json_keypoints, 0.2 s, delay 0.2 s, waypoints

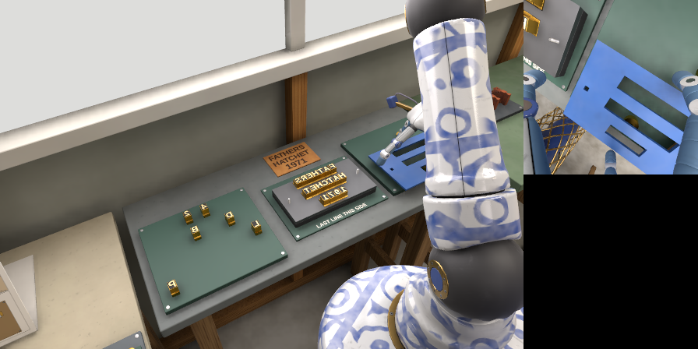R 272 -384 35, 11 26 -96, -39 -87 -28, 142, tips 0 -94 138, 79 46 139, -79 46 139. Base. Camera 89 346 665, 49 -53 -69, -78 -63 -6
{"arm": {"points": [258.4, -415.2, 150.4, 303.9, -313.0, 58.4, 240.0, -454.7, 12.3], "thumb": [0.0, -94.3, 137.8], "index": [79.3, 45.7, 139.4], "middle": [-79.4, 45.6, 139.3]}, "base": [0.0, 0.0, 0.000]}

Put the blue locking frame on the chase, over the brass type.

{"arm": {"points": [257.2, -415.8, 146.6, 303.3, -313.6, 55.0, 239.4, -455.0, 8.3], "thumb": [0.0, -96.9, 137.0], "index": [83.7, 48.4, 136.7], "middle": [-83.9, 48.3, 136.6]}, "base": [-0.3, 0.3, 0.000]}
